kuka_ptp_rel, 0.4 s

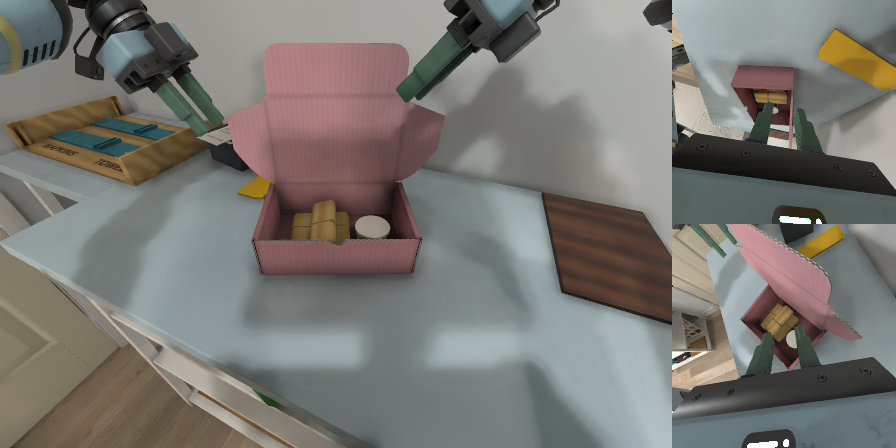R joints 142 34 -73 83 111 -80 4, 589 -96 246, 26 58 -77, 80 -57 -16, 30. L joints 146 24 -96 41 -47 99 -77, 648 192 186, -7 -52 -85, 98 -20 4, 30. Torso joints 302. Base. Head 0 40. Camera 231 0 332, 77 0 -64, 0 -100 0

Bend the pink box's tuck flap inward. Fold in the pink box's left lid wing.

R: PTP_REL {A1 -3.58, A2 -4.47, A3 9.04, A4 -21.37, A5 8.71, A6 -8.54, A7 -33.72}
L: PTP_REL {A1 -0.61, A2 0.71, A3 0.59, A4 -0.35, A5 1.65, A6 -3.31, A7 9.30}
